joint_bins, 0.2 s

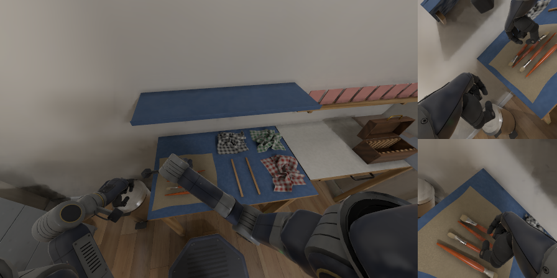R joints -33 26 -19 92 -15 -99 46, 413 65 850, -15 -5 -99, 99 -1 -15, 7, tips 18 31 106, 18 63 107, 7 44 74, -10 40 66, -21 39 59. L joints 2 -11 32 127 35 -86 -39, 354 274 873, 8 -2 -100, -96 26 -8, 7, tips 18 -31 106, 18 -63 108, 7 -43 74, -10 -40 66, -21 -39 60. Torso joints 584. Base. Head -9 49. Camera 110 -10 1442, 65 -10 -75, -15 -99 0

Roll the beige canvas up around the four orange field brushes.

128 131 129 125 129 127 127 21 128 128 128 128 128 128 128 128 128 128 128 128 128 128 128 128 128 128 128 128 128 128 19 128 128 128 128 128 128 128 128 128 128 128 128 128 128 128 128 128 128 128 128 128
